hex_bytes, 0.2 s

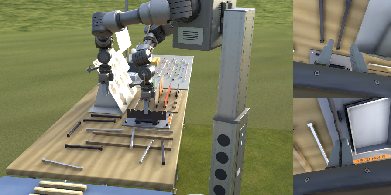R 5 633 1742, 0 100 0, 16 0 99, 3. L -219 571 1852, 0 100 0, 15 0 99, 34. Base. Camera 708, 0 31 95, 100 -1 0

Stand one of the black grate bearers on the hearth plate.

8037F984B800800800FEF800800800800800800B02800800800
